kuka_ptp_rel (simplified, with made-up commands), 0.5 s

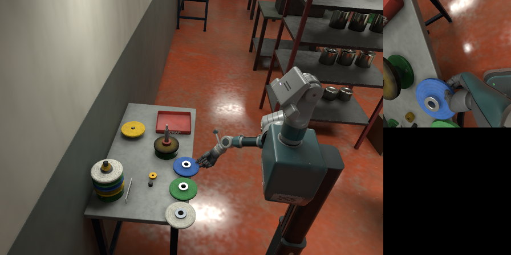R joints -32 36 18 86 81 -38 98, 365 -425 29, 83 50 -25, -7 -35 -93, 8, tips 20 59 114, 22 84 127, 3 79 127, -10 40 66, -21 39 60. Torso joints 855. Base. Camera 321 766 1246, 6 -78 -63, -99 -12 6

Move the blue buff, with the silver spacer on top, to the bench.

PTP_REL {A1 0.13, A2 -0.07, A3 -0.09, A4 -0.12, A5 -0.04, A6 0.03, A7 -0.07}
GRIP(39.2)
SET_thumb({thumb_x -4.2, thumb_y -48.9, thumb_z 26.0})
SET_index({index_x -2.0, index_y 18.3, index_z -2.4})
SET_middle({middle_x -0.5, middle_y 14.4, middle_z 2.4})
